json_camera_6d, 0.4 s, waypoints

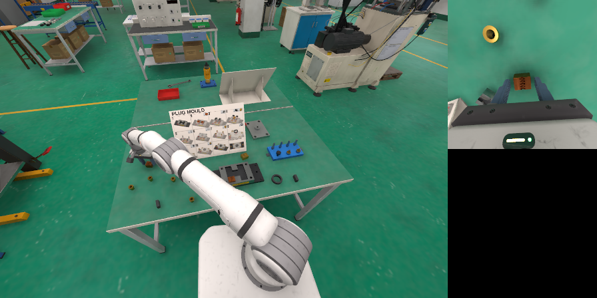R -438 82 945, 0 64 77, -100 -6 5, 52. Base. Camera 1601, 0 -65 -76
{"arm": {"position": [-0.438, 0.082, 0.945], "rotation": [-0.076, 0.764, -0.640, -0.997, -0.060, 0.048], "gripper": 0.052}, "base": [0.000, 0.000, 0.000]}

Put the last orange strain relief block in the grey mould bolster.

{"arm": {"position": [-0.438, 0.081, 0.945], "rotation": [-0.085, 0.764, -0.640, -0.996, -0.066, 0.054], "gripper": 0.012}, "base": [0.000, 0.000, 0.000]}
